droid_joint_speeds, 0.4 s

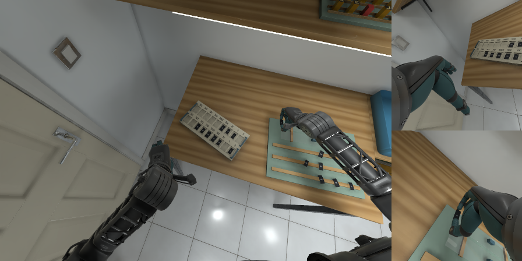R joints -26 56 11 111 30 -55 43, 436 -502 67, 0 0 -100, 92 -39 0, 16, tips 17 24 107, 17 67 108, 7 45 63, -10 44 55. L joints 15 20 -51 136 -6 -107 52, 368 47 180, 0 0 -100, -100 0 0, 96, tips 15 12 123, 21 -106 124, 4 -106 125, -13 -107 122. Torso joints 555. Base. Head -15 66. Camera 217 -16 756, 39 -11 -92, -27 -96 0

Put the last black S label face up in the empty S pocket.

[0.70, 0.40, -0.78, -0.37, 1.14, 0.53, -1.47, 0.99, 0.000, 0.000, 0.000, 0.000, 0.000, 0.000, 0.000, 0.000, 0.000, 0.000, 0.000, 0.000, 0.00, 0.00, 0.00, 0.00, 0.00, 0.00, 0.00, 0.00, 0.000, 0.000, 0.000, 0.000, 0.000, 0.000, 0.000, 0.000, 0.000, 0.000, 0.000, 0.000, 0.000, 0.000, 0.000, 0.000, 0.00, 0.00]
